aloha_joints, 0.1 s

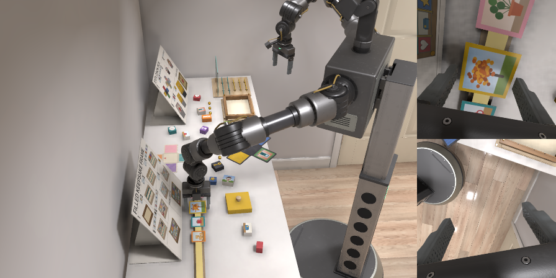R joints 120 38 -116 126 -71 15 113, 440 -260 312, 0 0 -100, 88 -48 0, 95. L joints 83 54 -125 79 -49 3 -121, 485 508 28, 0 0 -100, -85 -52 0, 77. Torso joints 827. Base. Camera -187 1570 1321, 40 -69 -60, -87 -48 -2
[1.448, 0.938, -2.186, 1.376, -0.857, 0.058, -2.108, 0.70, 2.103, 0.667, -2.033, 2.192, -1.235, 0.268, 1.971, 0.87, 0.827, 0.000, 0.000, 0.000]

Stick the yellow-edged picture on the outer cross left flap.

[1.436, 0.934, -2.185, 1.368, -0.846, 0.056, -2.110, 0.70, 2.103, 0.668, -2.033, 2.192, -1.235, 0.267, 1.971, 0.87, 0.827, 0.000, 0.000, 0.000]
